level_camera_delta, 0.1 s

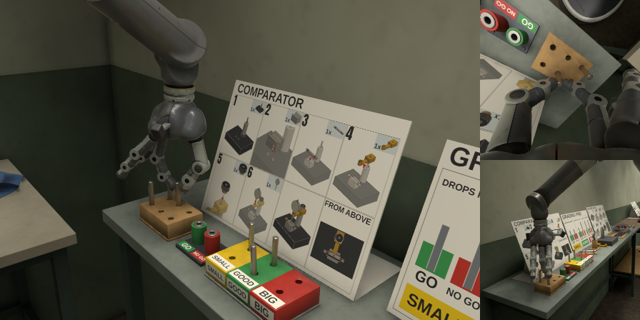R -129 389 894, -6 100 1, -93 -6 35, 5, tips 0 -17 176, 30 116 164, 0 12 178, -30 116 164. Camera 481, 0 36 93, 100 -1 0

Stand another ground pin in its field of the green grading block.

R500500500500500500495t500508497i500492506m500488495r500492505
